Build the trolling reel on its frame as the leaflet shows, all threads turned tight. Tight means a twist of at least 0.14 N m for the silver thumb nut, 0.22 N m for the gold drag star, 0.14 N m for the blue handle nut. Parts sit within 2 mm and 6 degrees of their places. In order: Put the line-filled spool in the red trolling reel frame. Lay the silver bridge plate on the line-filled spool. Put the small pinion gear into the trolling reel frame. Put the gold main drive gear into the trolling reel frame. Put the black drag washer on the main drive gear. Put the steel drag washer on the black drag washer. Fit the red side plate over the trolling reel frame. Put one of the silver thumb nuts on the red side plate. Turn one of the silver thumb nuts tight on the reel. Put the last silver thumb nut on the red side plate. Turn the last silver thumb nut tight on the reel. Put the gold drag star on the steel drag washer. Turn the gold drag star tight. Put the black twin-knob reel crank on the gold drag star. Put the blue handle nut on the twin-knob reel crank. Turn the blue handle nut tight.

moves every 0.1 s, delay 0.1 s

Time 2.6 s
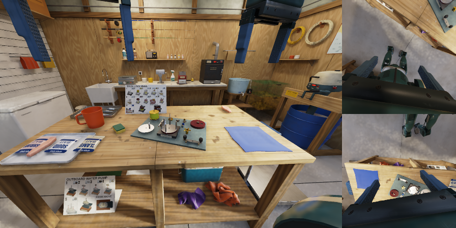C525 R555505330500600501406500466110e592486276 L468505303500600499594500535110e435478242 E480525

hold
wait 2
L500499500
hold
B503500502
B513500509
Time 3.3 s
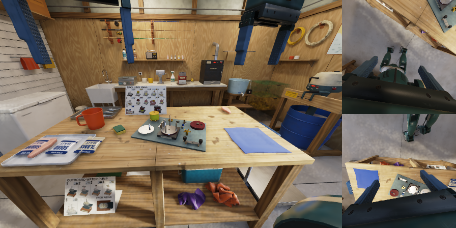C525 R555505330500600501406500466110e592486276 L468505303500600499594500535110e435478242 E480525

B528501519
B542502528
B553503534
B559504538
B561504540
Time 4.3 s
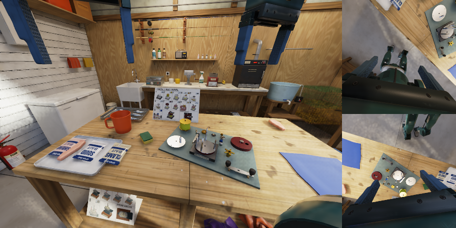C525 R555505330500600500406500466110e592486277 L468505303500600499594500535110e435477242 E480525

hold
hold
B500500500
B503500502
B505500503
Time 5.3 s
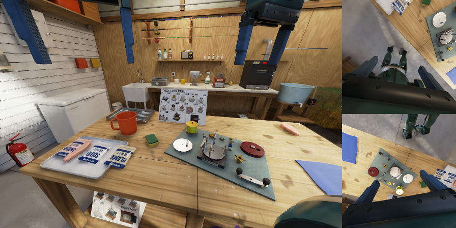C525 R555505330500600501406500466110e592486276 L468505303500600499594500535110e435478242 E480525

B508500506
B509500506
B510500506
B510501507
B510501507
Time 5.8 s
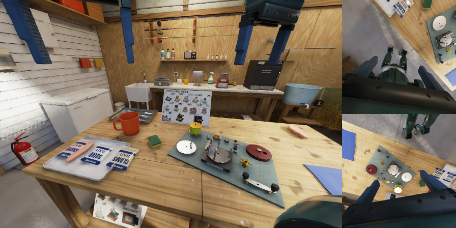C525 R555505330500600501406500466110e592486277 L468505303500600499594500535110e435478242 E480525

B511500507
B511500507
B511500507
B511501507
B511500508
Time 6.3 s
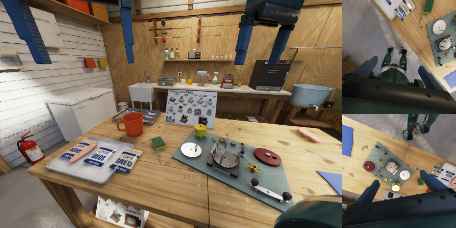C525 R555505330500600501406500466110e592486276 L468505303500600499594500535110e435478242 E480525

R500500500 B511500508
B510500507
B510501506
B510501506
B510500506
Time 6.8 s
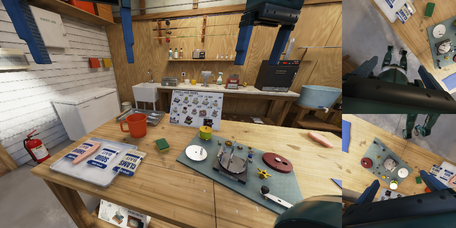C525 R555505330500600501406500466110e592486276 L468505303500600499594500535110e435478241 E480525

B509500506
B508500506
B507500505
B507500505
B506500504
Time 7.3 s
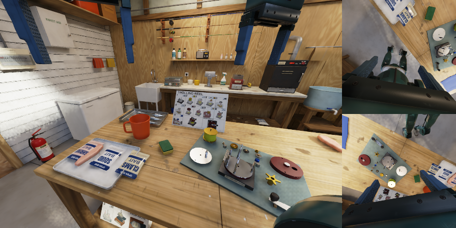C525 R555505330500600501406500466110e592486276 L468505303500600499594500535110e435478242 E480525

B505500503
B504500503
B504501503
B503501502
hold
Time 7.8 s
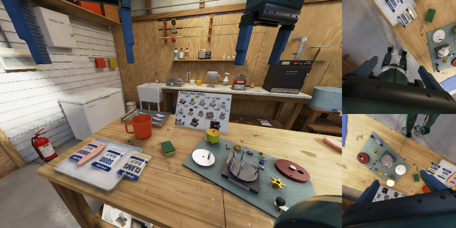C525 R555505330500600501406500466110e592486276 L468505303500600499594500535110e435478241 E480525

hold
hold
hold
hold
hold
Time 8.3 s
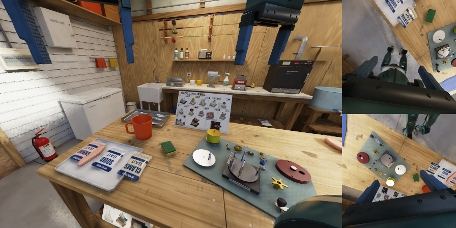C525 R555505330500600501406500466110e592486276 L468505303500600499594500535110e435478241 E480525

hold
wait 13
E498501
E481507
E452517
E423527
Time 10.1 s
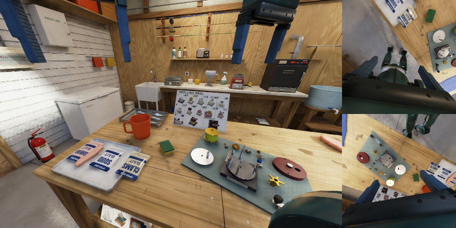C527 R548505334500600501409500459110e589486282 L463504300500600499591500541110e435477237 E476527

E406533
E412532
E438522
hold
hold
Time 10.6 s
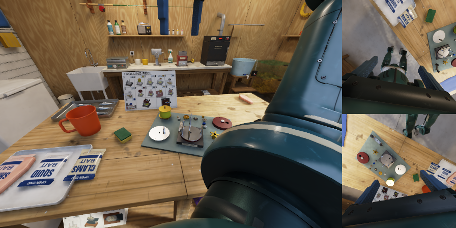C534 R506502344500600501430500428110e563483311 L439501282500600499570500572110e436474212 E454534

hold
hold
hold
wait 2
B504504504
B511512513
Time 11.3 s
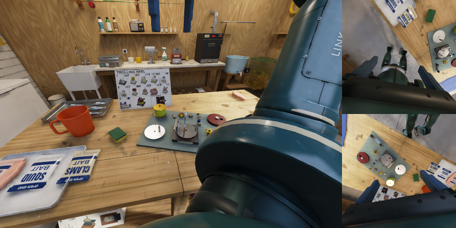C535 R502502344500600501432500427110e561483313 L438501280500600499568500574110e437474210 E453535

B517519520
B519520522
B515516517
hold
hold
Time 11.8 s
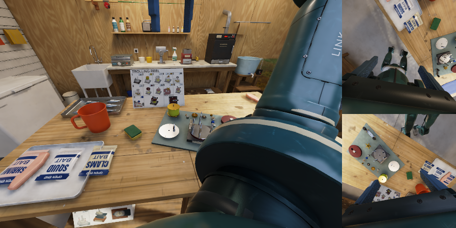C535 R502502344500600501432501427110e562483313 L438502280501600500568500574110e438474211 E453535

hold
hold
hold
hold
hold
